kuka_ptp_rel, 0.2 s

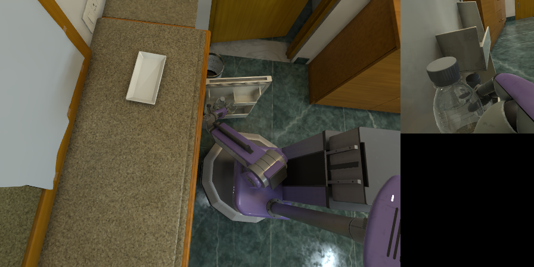R joints 46 52 8 111 66 7, 225 -450 292, 8 -78 -62, -100 -9 -2, 51, tips 15 14 122, 23 80 123, 5 80 123, -8 28 64, -17 31 56. Torso joints 208. Camera 379 104 1613, -3 -25 -97, -99 -10 5

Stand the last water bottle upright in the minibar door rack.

PTP_REL {A1 -0.07, A2 -0.11, A3 0.4, A4 -0.01, A5 0.01, A6 0.13}
GRIP(36.4)
SET_torso({t1 -18.6})
